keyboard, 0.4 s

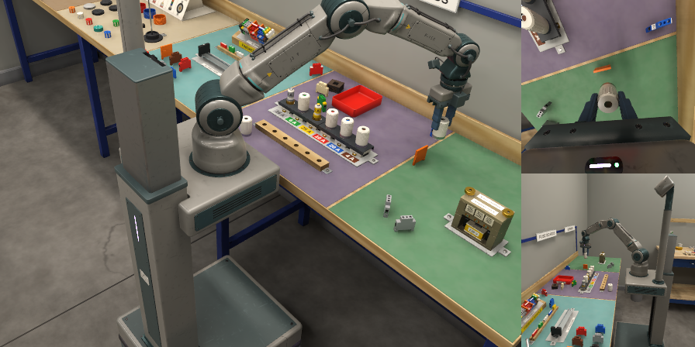R 535 808 1275, 1 100 0, 88 -1 47, 36. Base. Camera 968, 2 62 79, 100 -3 0

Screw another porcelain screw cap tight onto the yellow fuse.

> a93 r1 w60 q32 x10
